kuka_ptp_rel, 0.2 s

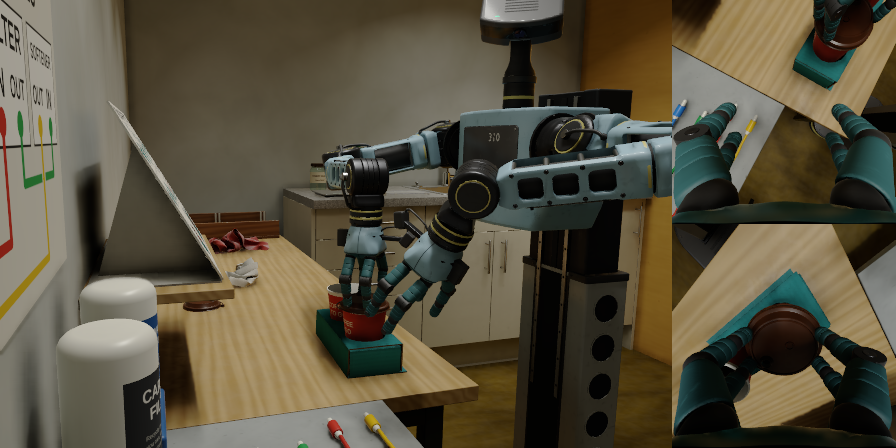R joints 78 8 -88 93 78 -91 34, 395 56 129, 0 0 -100, 63 78 0, 62, tips 19 -40 131, 19 39 131, -19 39 131, -19 -39 131. L joints 24 91 -34 129 -82 54 -119, 400 248 161, 24 -44 -86, -88 -47 0, 99, tips 18 58 131, 19 -58 131, -19 -58 131, -19 58 131. Torso joints 674. Base. Camera 751 1012 415, -30 -94 -15, -95 30 1

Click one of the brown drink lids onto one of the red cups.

R: PTP_REL {A1 0.29, A2 0.22, A3 0.44, A4 0.65, A5 0.25, A6 -0.50, A7 0.34}
R: GRIP(47.4)
R: SET_thumb({thumb_x 0.8, thumb_y -9.4, thumb_z 0.4})
R: SET_index({index_x 0.0, index_y 13.5, index_z 1.4})
R: SET_middle({middle_x 0.0, middle_y 14.0, middle_z 1.4})
R: SET_ring({ring_x 0.0, ring_y -12.9, ring_z 1.3})
L: PTP_REL {A1 -0.01, A2 0.42, A3 -0.04, A4 0.42, A5 0.04, A6 -0.33, A7 0.18}
L: GRIP(99.6)
